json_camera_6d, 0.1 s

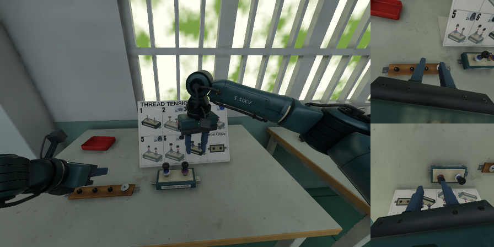R 35 82 429, -1 88 47, -95 13 -28, 42. L -274 147 405, 11 28 95, 99 7 -14, 32. Base. Camera 449, 0 -89 -46
{"right": {"position": [0.035, 0.082, 0.429], "rotation": [0.309, 0.448, -0.839, -0.951, 0.134, -0.279], "gripper": 0.042}, "left": {"position": [-0.274, 0.147, 0.405], "rotation": [0.102, -0.957, 0.270, 0.989, 0.067, -0.136], "gripper": 0.032}, "base": [0.000, 0.000, 0.000]}

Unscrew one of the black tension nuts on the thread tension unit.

{"right": {"position": [0.018, 0.091, 0.450], "rotation": [0.307, 0.433, -0.847, -0.952, 0.141, -0.273], "gripper": 0.042}, "left": {"position": [-0.274, 0.146, 0.405], "rotation": [0.102, -0.958, 0.270, 0.988, 0.066, -0.137], "gripper": 0.032}, "base": [0.000, 0.000, 0.000]}
